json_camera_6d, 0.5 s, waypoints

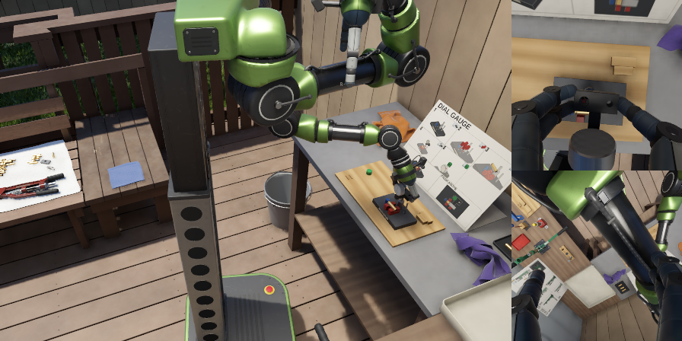R 192 -224 881, 3 75 66, 15 -66 74, 126, tips 0 -75 146, 12 74 147, -12 74 147. L 523 78 1491, 31 63 71, 34 63 -70, 46, tips 0 31 145, 12 -32 146, -12 -32 146. Base. Camera 2017, -1 -75 -66
{"right": {"position": [0.192, -0.224, 0.881], "rotation": [-0.989, -0.076, 0.129, 0.147, -0.659, 0.738], "gripper": 0.126, "thumb": [0.000, -0.075, 0.146], "index": [0.012, 0.074, 0.147], "middle": [-0.012, 0.074, 0.147]}, "left": {"position": [0.523, 0.078, 1.491], "rotation": [0.889, -0.457, 0.020, 0.339, 0.629, -0.700], "gripper": 0.046, "thumb": [0.000, 0.031, 0.145], "index": [0.012, -0.032, 0.146], "middle": [-0.012, -0.032, 0.146]}, "base": [0.000, 0.000, 0.000]}

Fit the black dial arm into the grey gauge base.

{"right": {"position": [0.192, -0.224, 0.881], "rotation": [-0.989, -0.076, 0.130, 0.148, -0.659, 0.738], "gripper": 0.126, "thumb": [0.000, -0.075, 0.146], "index": [0.012, 0.074, 0.147], "middle": [-0.012, 0.074, 0.147]}, "left": {"position": [0.524, 0.084, 1.496], "rotation": [0.890, -0.455, 0.032, 0.347, 0.629, -0.696], "gripper": 0.031, "thumb": [0.000, 0.005, 0.136], "index": [0.012, -0.010, 0.140], "middle": [-0.012, -0.009, 0.140]}, "base": [0.000, 0.000, 0.000]}
